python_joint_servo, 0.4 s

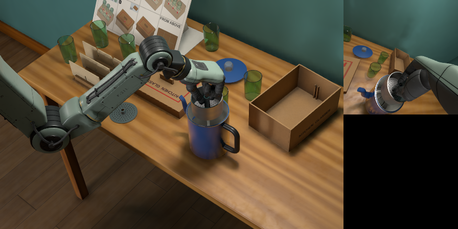R joints 19 13 111 3 -86 -4, 621 -158 205, 4 -1 -100, 97 -24 4, 1, tips 21 42 148, 22 71 149, 8 54 76, -14 51 68. Torso joints 740. Base. Camera 7 -1044 1295, 34 60 -73, 82 -57 -9
arm.servo_j([0.340, 0.235, 1.941, 0.059, -1.495, -0.078])
arm.gripper.move(0.001)
arm.move_thumb(0.021, 0.042, 0.148)
arm.move_index(0.022, 0.071, 0.149)
arm.move_middle(0.008, 0.054, 0.076)
arm.move_ring(-0.014, 0.051, 0.068)
torso.move(0.740)
base.move(0.000, 0.000, 0.000)

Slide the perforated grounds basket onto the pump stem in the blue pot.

arm.servo_j([0.340, 0.198, 1.876, 0.060, -1.393, -0.084])
arm.gripper.move(0.000)
arm.move_thumb(0.024, 0.059, 0.142)
arm.move_index(0.024, 0.055, 0.145)
arm.move_middle(0.008, 0.053, 0.077)
